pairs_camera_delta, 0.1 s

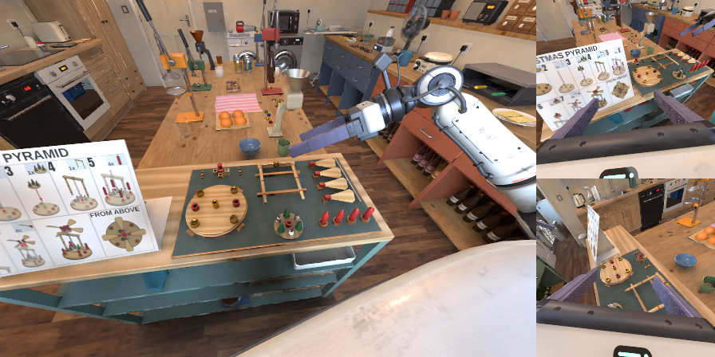R 80 -87 440, -84 29 46, 32 -41 85, 128. L -406 148 185, 25 -18 95, 97 7 -24, 128. Base. Head -21 47. Camera 497, 0 -69 -73

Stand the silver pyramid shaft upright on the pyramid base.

R: position x=+9 y=+3 z=+29 rotation rx=-5.0 ry=+4.3 rz=-1.3 | L: position x=+0 y=+0 z=+0 | base forward=+0 left=+0 turn_left=+0.0
